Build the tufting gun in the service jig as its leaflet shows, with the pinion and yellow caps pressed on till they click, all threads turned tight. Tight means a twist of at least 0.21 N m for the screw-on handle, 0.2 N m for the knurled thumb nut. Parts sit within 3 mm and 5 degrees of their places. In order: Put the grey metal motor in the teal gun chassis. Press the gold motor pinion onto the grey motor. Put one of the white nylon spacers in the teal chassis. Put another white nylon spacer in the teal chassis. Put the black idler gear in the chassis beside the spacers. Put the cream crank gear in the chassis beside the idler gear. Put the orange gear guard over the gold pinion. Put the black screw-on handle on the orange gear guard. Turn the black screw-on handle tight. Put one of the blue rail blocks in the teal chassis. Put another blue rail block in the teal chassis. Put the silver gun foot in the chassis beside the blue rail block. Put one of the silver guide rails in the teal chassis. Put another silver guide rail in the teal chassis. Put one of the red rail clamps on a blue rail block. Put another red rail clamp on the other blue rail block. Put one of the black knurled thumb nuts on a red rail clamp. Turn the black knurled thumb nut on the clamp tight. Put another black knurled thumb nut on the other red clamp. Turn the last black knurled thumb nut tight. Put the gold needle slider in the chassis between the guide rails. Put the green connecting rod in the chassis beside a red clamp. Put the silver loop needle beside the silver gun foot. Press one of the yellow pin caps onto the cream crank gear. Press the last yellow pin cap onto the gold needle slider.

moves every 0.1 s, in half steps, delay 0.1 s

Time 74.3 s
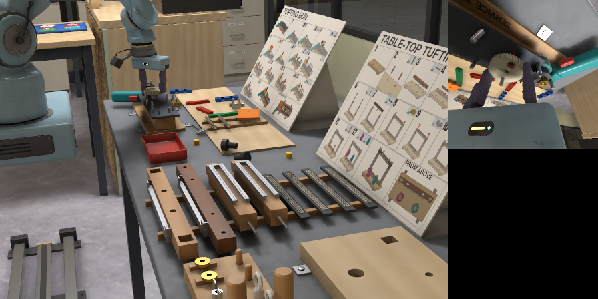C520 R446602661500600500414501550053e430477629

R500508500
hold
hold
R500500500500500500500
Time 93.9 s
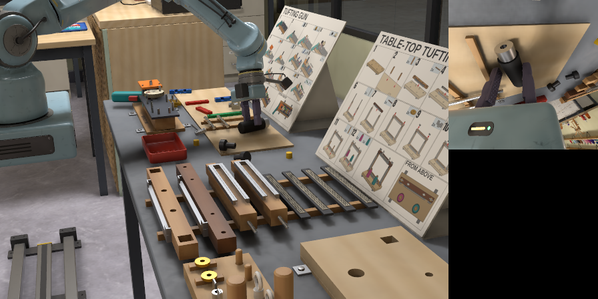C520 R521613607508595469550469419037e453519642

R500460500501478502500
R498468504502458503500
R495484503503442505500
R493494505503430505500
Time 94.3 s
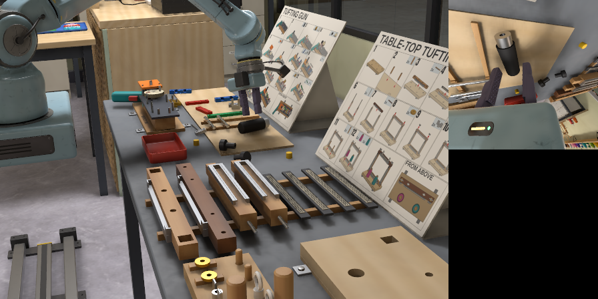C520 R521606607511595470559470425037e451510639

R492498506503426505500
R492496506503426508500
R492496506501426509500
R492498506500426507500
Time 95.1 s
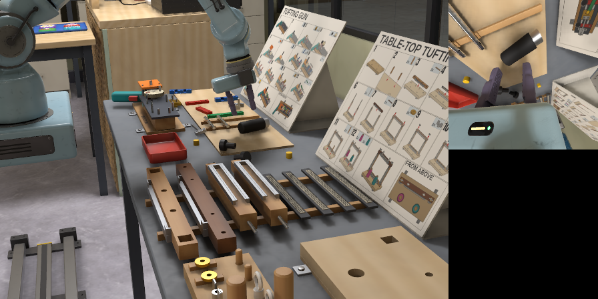C520 R518604609521598494594481527037e457489614

R489498502495426506500
R491498504493428505500
R489500505493426505500
R489500502493424505500
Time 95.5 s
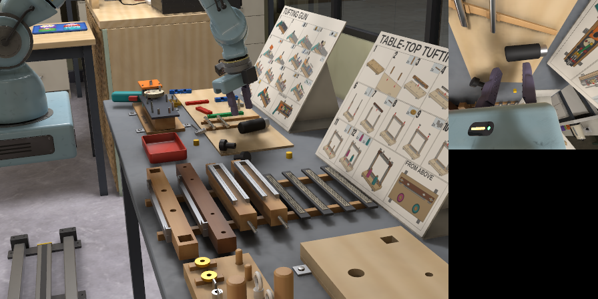C520 R515604610518598501566487574037e460486602

R491498504492424503500
R491498504491428501500
R489498502492428498500
R489498502492428498500
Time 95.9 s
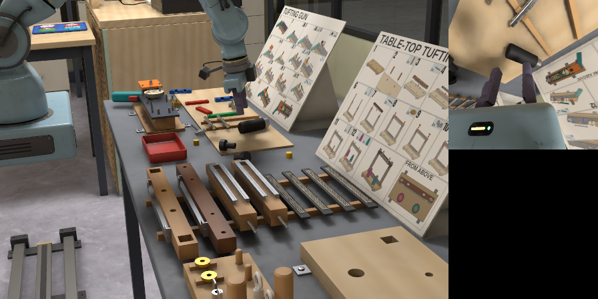C520 R513603611513599505516493599037e462485594

R489498502492428498500
R491502504493434497500
R494508502496448498500
R496514501496464498500
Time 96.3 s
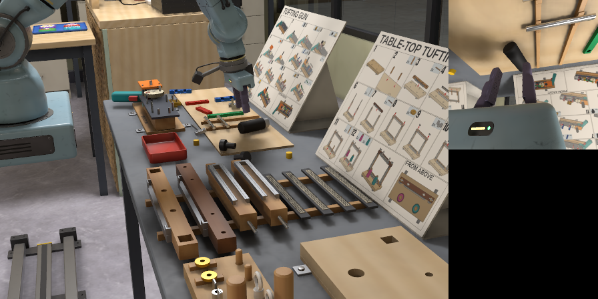C520 R511603611512599506463499593037e463485589

R497516499497482499500
R498514501
R500508500500500500500
hold
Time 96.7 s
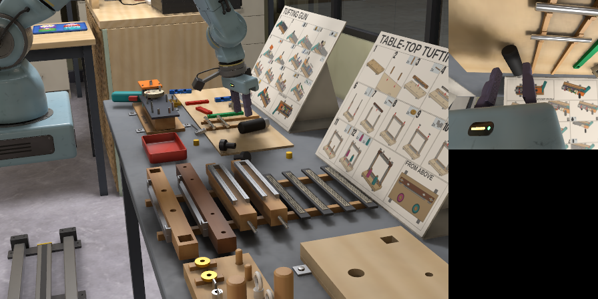C520 R510606611511599506448500585037e465487588

R500500500
hold
hold
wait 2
R510518500
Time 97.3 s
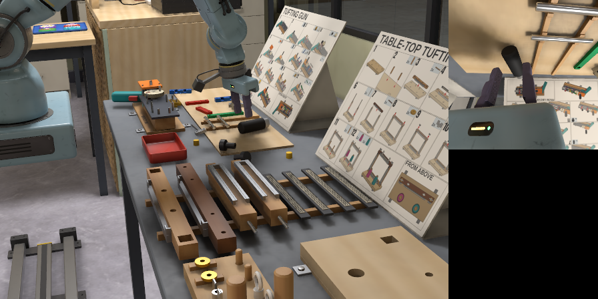C520 R510607611511599506448500585037e465487588

R518536502
R514548503501500502500
R506544501503500501484
R502528496
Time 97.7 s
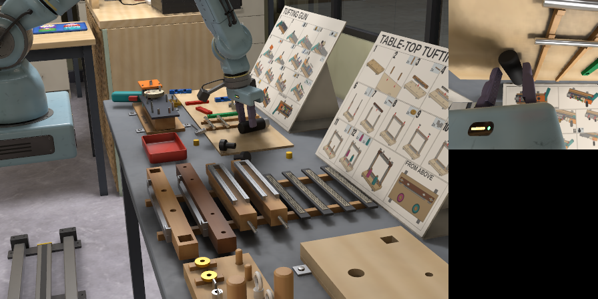C520 R513614612511599507448500585037e469493588

R502508496
hold
R502502499
hold
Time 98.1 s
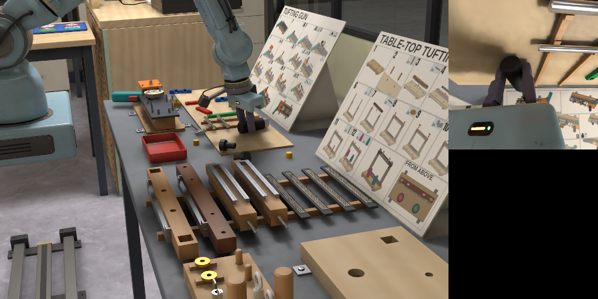C520 R513617611511599508448499585028e471495588

R502500499499500498490
hold
R500502500500500500500
hold
hold
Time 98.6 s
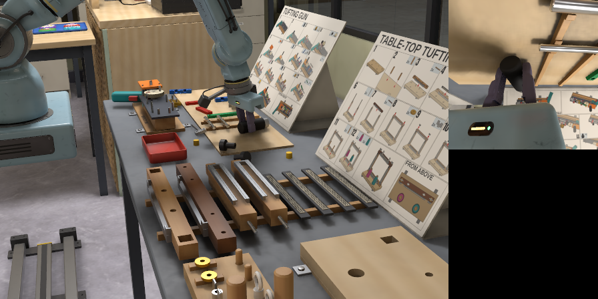C520 R513617611511599507448500585028e471495588

R498478501
R493454505498504504500
R474438522491514516500e471462515
R452440543483522528500e468468541
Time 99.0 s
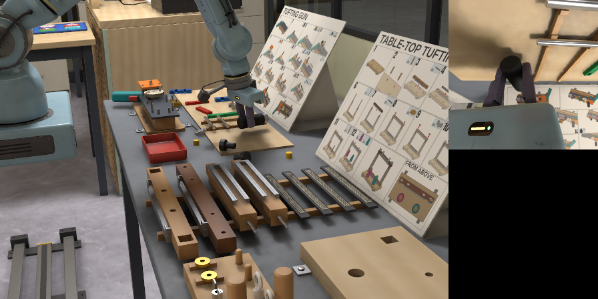C520 R513612611510599506449500586028e469492588

R435448557479530541500e471484561
R422458567481536550500
R415464575482540556500
R410462581484542559500
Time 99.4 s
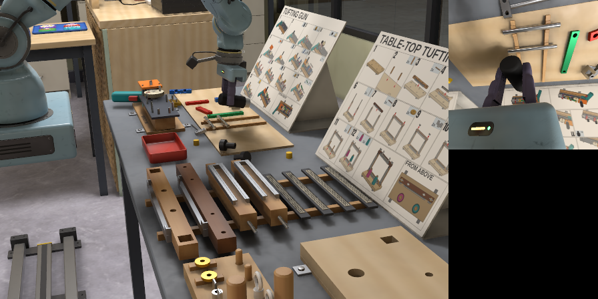C520 R502602621488599495465501594028e463488599

R409458584491542562500
R409456586497542563500
R409456586502542564500
R412456587507540563500
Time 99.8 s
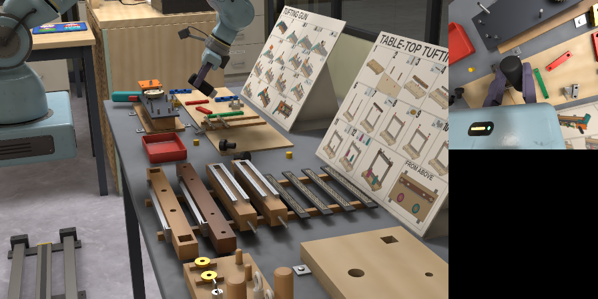C520 R480592640441581498500502600028e464493605

R415452589513540561500
R417452591517542561500
R422454585519540557500
R427458581523538555500
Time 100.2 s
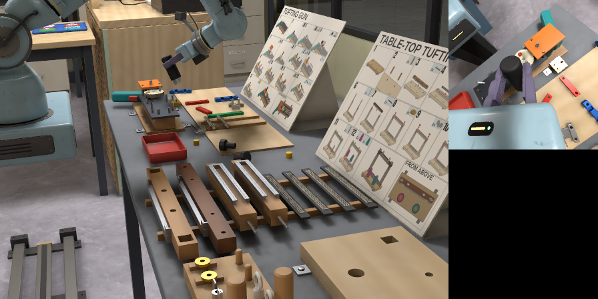C520 R464583657417552521525502597028e467498605

R446482563521530541500
R469514536514518524500
R487526516507510510500
R495522506502504503500
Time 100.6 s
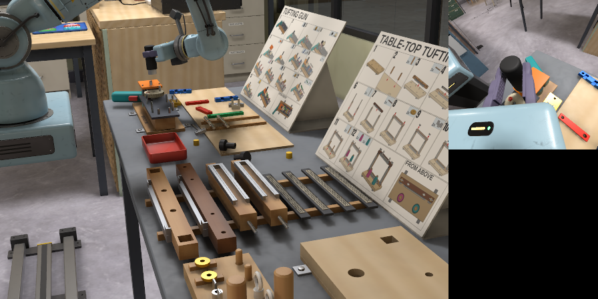C520 R450578672413516547548501588028e471504605

R498510501
hold
hold
hold
hold
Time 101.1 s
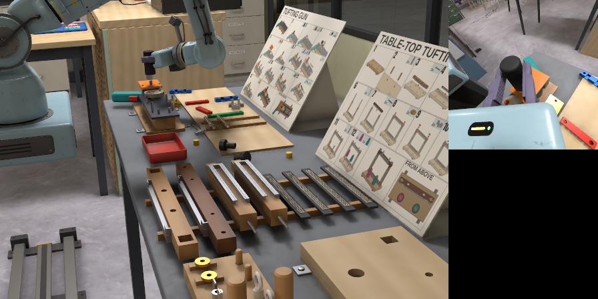C520 R449581673414514549550501587028e472506606

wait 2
R500502500
R498506501501500502500
R498510501
R498510501
R500510500
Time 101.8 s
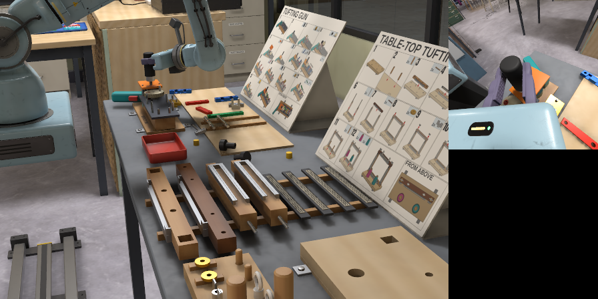C520 R449583673414513549550501587028e472508606

R500512500
R500512500
R500510500
R498516501
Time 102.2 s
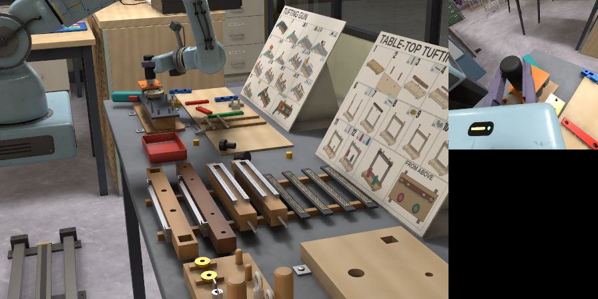C520 R449584673414513549550501587028e473510606

R500500500
hold
hold
hold
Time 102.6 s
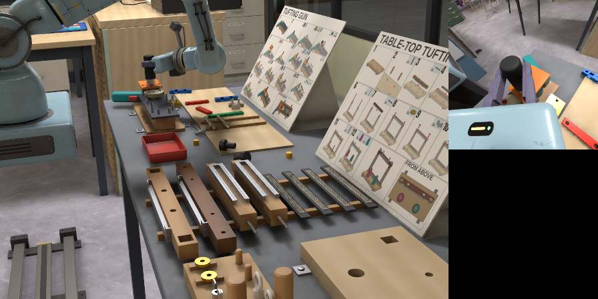C520 R449584673414513549550501587028e473510606

hold
hold
R498500501499500498510
R498500501501500497509
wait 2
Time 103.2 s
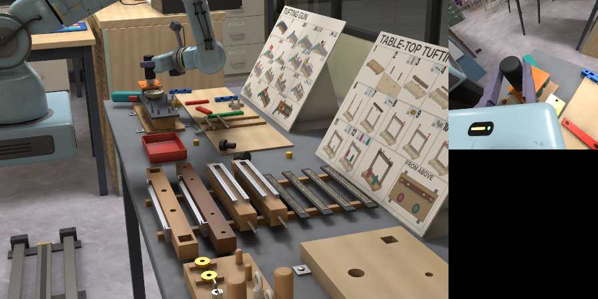C520 R449584673414513549550501587037e473509607

R499500498499496498500
R496500501495470489500
R491500504490442478500
R485502503489426469500e456498585
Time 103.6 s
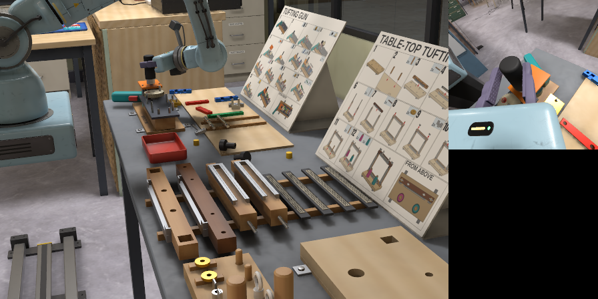C520 R448584673410517541541500591037e472509609

R484502498492420464500e445494590
R485500496499418462500
R487500492505416461500
R489500488511414463500
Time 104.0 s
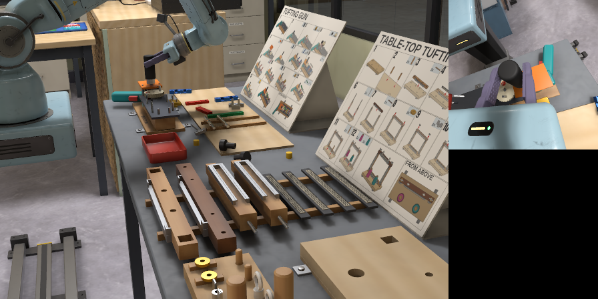C520 R445584673410542486485501599037e462509626

R489500488517412464500
R494500487522412468500
R497500488527412472500
R501502487530412477500
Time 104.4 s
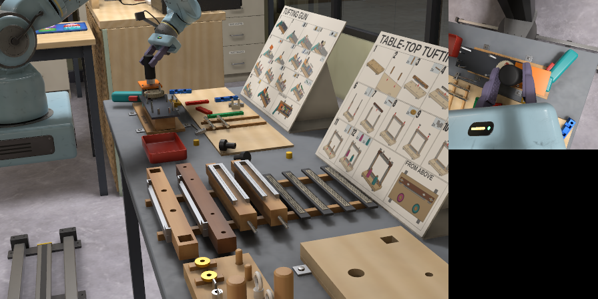C520 R444585670442563449435501576037e450502635

R503500486535410481500
R504500488538412489500
R505500489538412496500
R507500493537414501500e493444447
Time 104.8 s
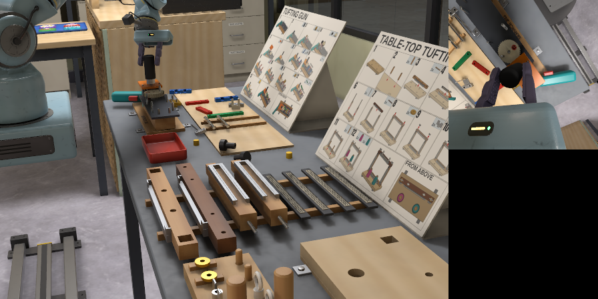C520 R444585667495585447401501512037e440488633

R508498494537414509500
R508498494536414514500
R507500495532414519500
R507500495527416525500
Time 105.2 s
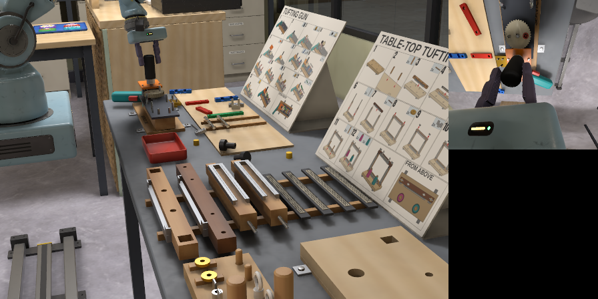C520 R446585666514595473410501456037e440477620

R508500494522420529500
R507500495517434525500e560520435
R506500498510464515500
hold
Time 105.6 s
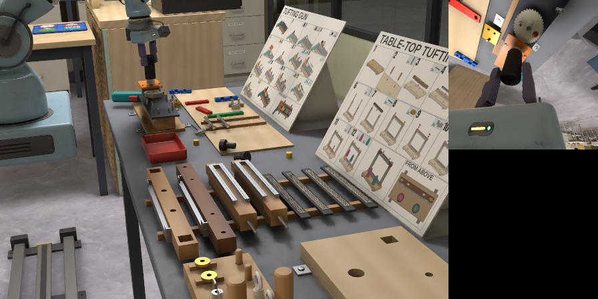C520 R447585665502600499457500410037e450477606

hold
hold
R500500500
hold
hold
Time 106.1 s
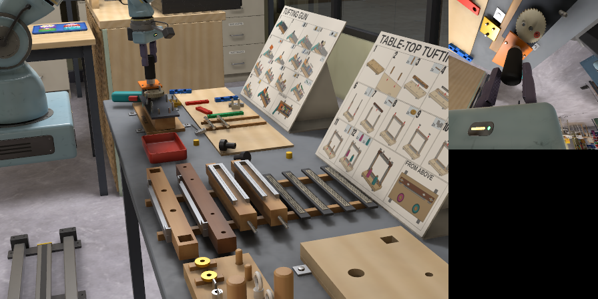C520 R447585665500600501461501408037e452479604

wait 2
R501500502497500499485
R501500504
R501500504497500499500
R498500501497508499500
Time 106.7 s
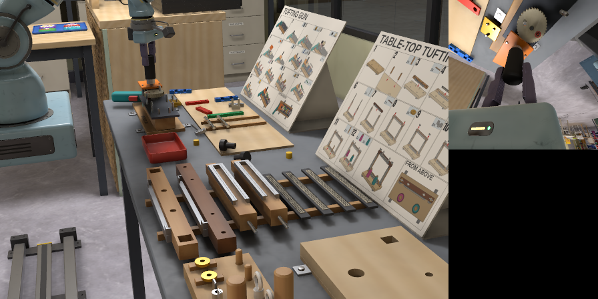C520 R447585665500600499461499408029e452479605

R495500503500544500500e470484520
R490500507500584500500
R490500510498606501490
R491500511501612502500
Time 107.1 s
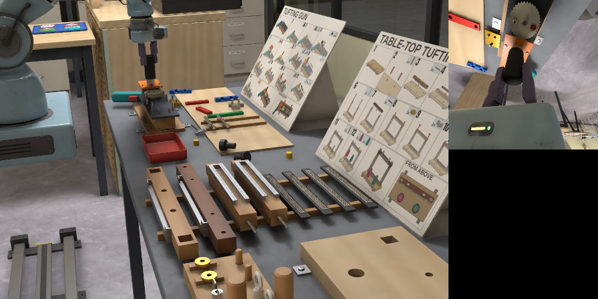C520 R446585666500600499426499433028e447476608

R493500514501614502500
R496500515501616502500
R498500516501616502500
R503500515501618502500
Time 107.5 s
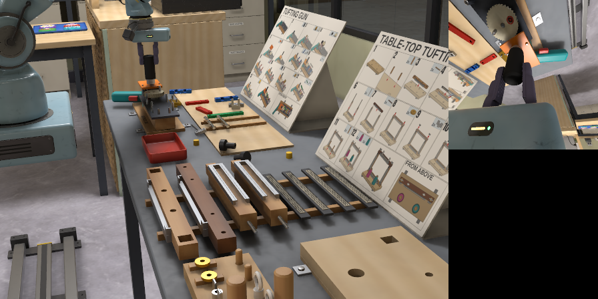C520 R445585669500600499401500513028e440473614

R505500514501618502500
R509500513502618503500
R510500510504620502500
R513500508503618501500
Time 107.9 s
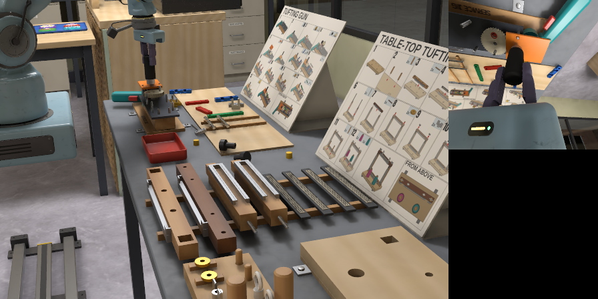C520 R447585671499600499439500579028e433472620

R512502504504616502500
R513502501504618502500
R513502498503618501500e479498515
R511502495503618501500
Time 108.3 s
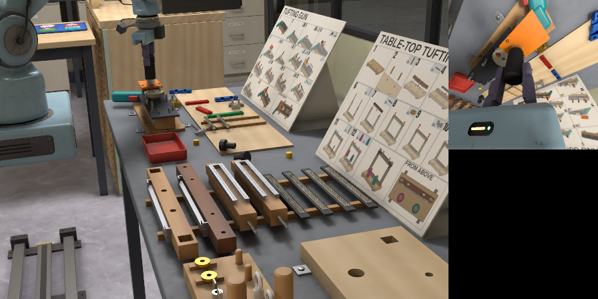C520 R450585672500600500524500597028e426472625

R509502492503618501500
R508502490503616501500
R504502488504618499500
R501502487502618499500
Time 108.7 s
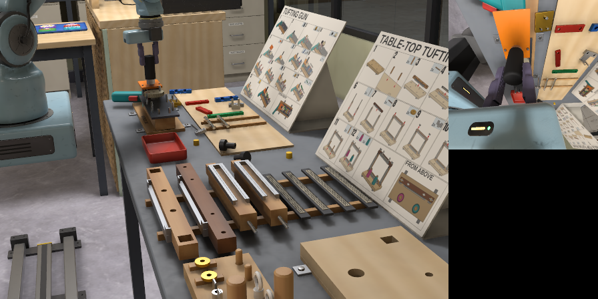C520 R452585670500600500591500542028e420471629

R498502487502618499500
R494502487502618499500
R492502488502618499500
R489502491502616499500e460506523
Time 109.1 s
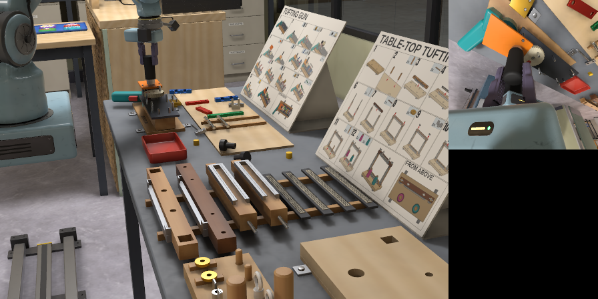C520 R452585667500600500589499455028e411472634

R491502494502582499500
R494502499500536500500
hold
hold
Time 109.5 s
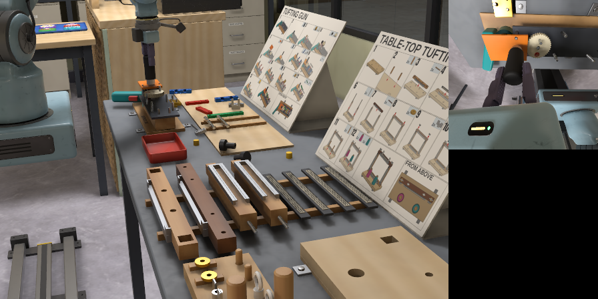C520 R451585665501600499548499412028e405473637

R499502498500500500510
R502502496500494500508e495502503
R504502499500462500500e503502501
R508500504500430500500
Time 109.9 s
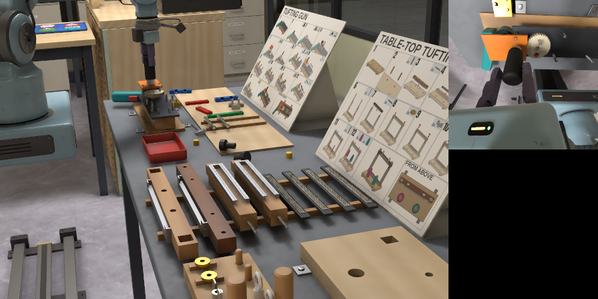C520 R451585665501600499553499415036e404473637

R511500509501414497500
R509500513501398497500
R506500515500388500500
R504500517498382501500
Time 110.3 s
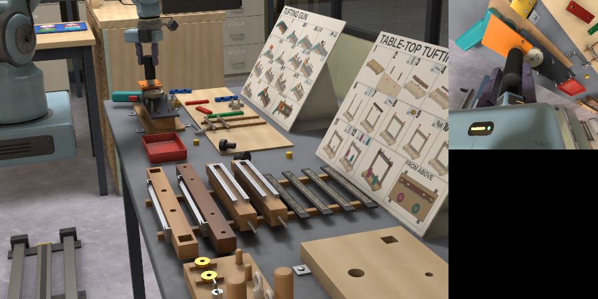C520 R453585667502600500591499459036e410472634

R500500517499382498500
R494500516500380500500
R493498514500382500500
R490500514500382500500e537500477
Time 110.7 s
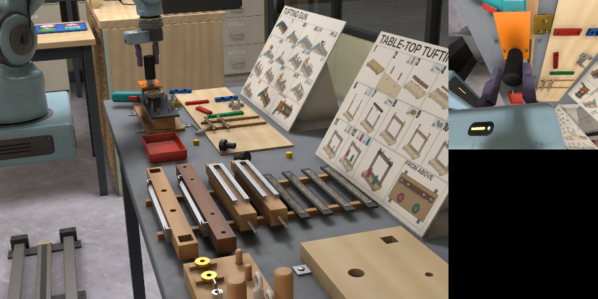C520 R452585671501600501589499546036e418472630

R485500510499382498500e536500478
R485500506499384498500
R482500502500384500500
R483500500500382500500
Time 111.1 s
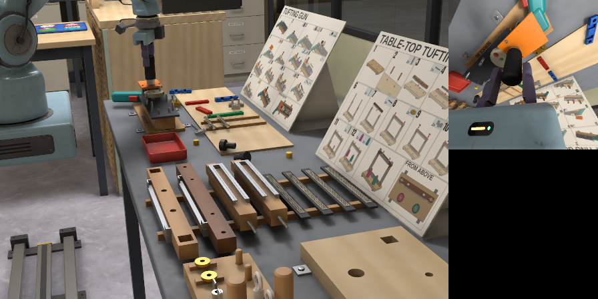C520 R449585673500600501509499600036e426472625

R484500494500382500500
R484500491499380498500
R488500489499384498500
R488502486500384500500
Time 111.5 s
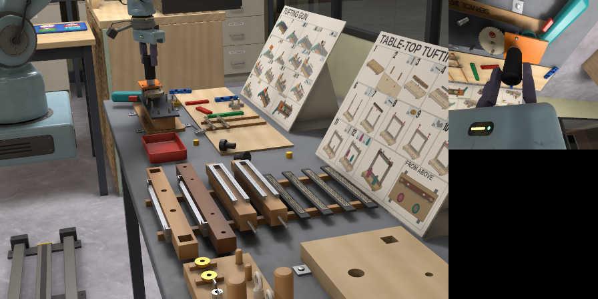C520 R446585672499600500427499568036e432472621

R493502483500382500500
R498500482499380498500
R500500483499384498500
R506500484500386500500
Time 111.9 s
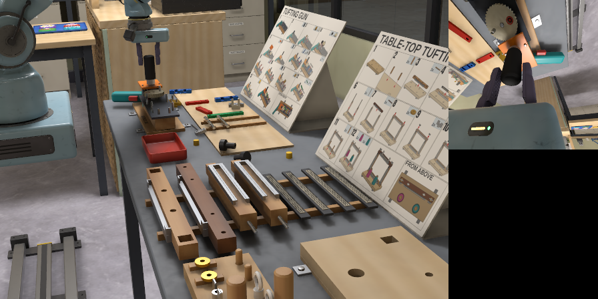C520 R445585668500600499401499486036e438473615

R507500486500396500486e537512470
R507500493500438500500
R504500502500492500500
R497500507500552500500
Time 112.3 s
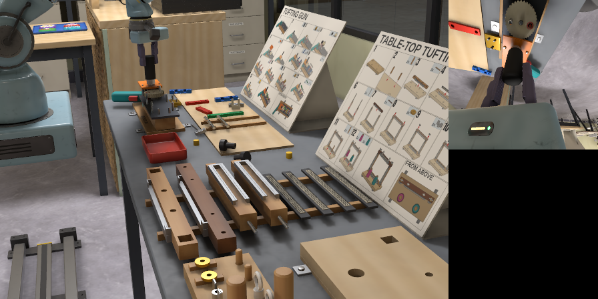C520 R446585666500600499426499433030e445475610

R493500512501594502500
R495500513501614502500
R496500515501618502500
R501500516501618502490
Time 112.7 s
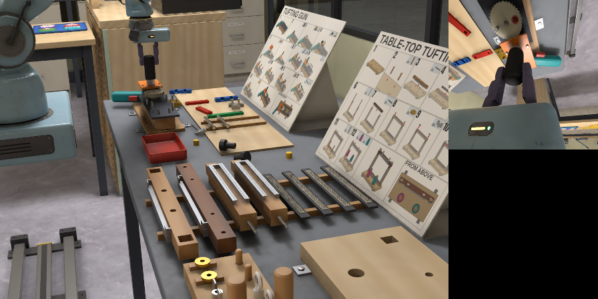C520 R445585669499600499400499497028e440473614

R503500515501618502500
R506500513501620502500
R508500512501618502500
R511500509501620502500
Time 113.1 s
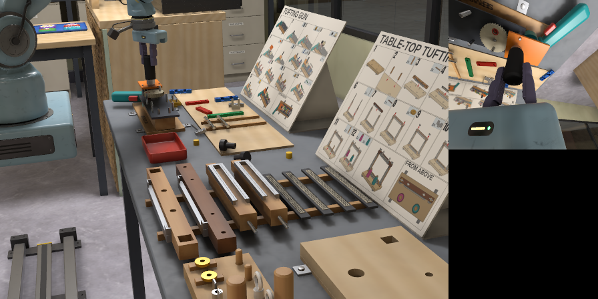C520 R447585671500600500435500576028e433472620

R512500507504618502500
R514500503504620502500
R513500501503618501500
R512500497503620501500e476498514
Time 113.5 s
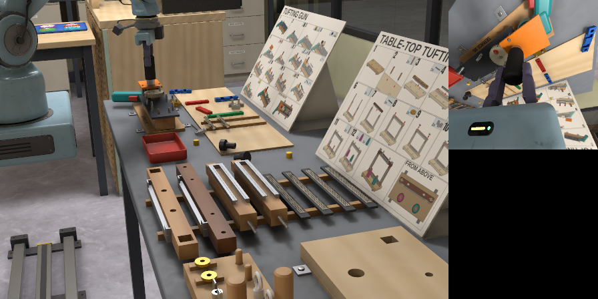C520 R450585672500600500519500598028e426472625

R511500495503618501500
R509500492503618501500
R507502488504618499500
R504502488504620499500
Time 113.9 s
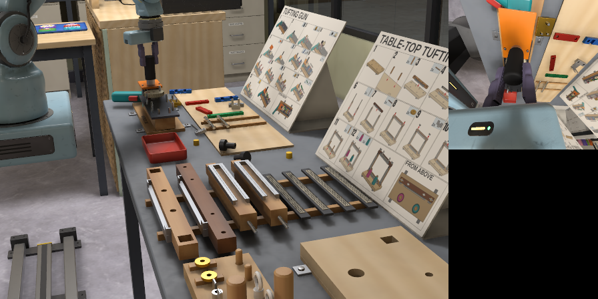C520 R452585670500600500589500546028e420472629

R501502487502620499500
R498502487502618499500
R494502487502618499500
R490502490502618499500
